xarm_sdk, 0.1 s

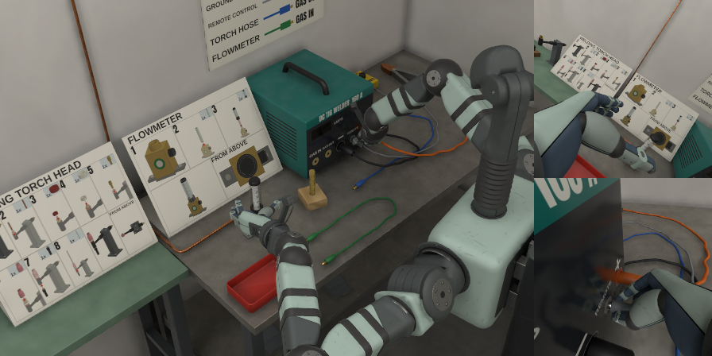R 617 -377 63, 72 6 -69, -22 -93 -31, 3, tips 4 28 104, 13 50 107, 5 38 53, -8 36 47. L 490 202 296, 51 -83 -23, -83 -54 12, 81, tips 13 10 103, 18 -89 104, 3 -89 105, -11 -90 102. Base. Camera -298 1012 1322, 52 -56 -65, -76 -65 -6
right.set_servo_cartesian([616.8, -377.0, 62.6, -155.8, -40.8, -29.7])
right.set_gripper_position(35)
right.move_thumb(4.1, 28.3, 103.7)
right.move_index(12.9, 50.5, 106.5)
right.move_middle(5.5, 38.0, 53.0)
right.move_ring(-8.3, 36.5, 46.8)
left.set_servo_cartesian([489.9, 202.2, 296.1, 151.5, -74.8, -29.3])
left.set_gripper_position(850)
left.move_thumb(12.6, 10.3, 103.3)
left.move_index(17.8, -89.0, 104.3)
left.move_middle(3.4, -89.5, 105.3)
left.move_ring(-10.6, -90.1, 102.1)
base.move(0.0, 0.0, 0.0)

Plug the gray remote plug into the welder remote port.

right.set_servo_cartesian([622.2, -377.5, 63.8, -155.8, -41.0, -29.5])
right.set_gripper_position(0)
right.move_thumb(12.6, 53.0, 94.4)
right.move_index(18.2, 24.5, 94.7)
right.move_middle(5.4, 38.0, 52.9)
right.move_ring(-8.2, 36.2, 47.0)
left.set_servo_cartesian([490.7, 202.0, 295.7, 151.8, -74.8, -29.5])
base.move(0.1, 0.0, 0.0)
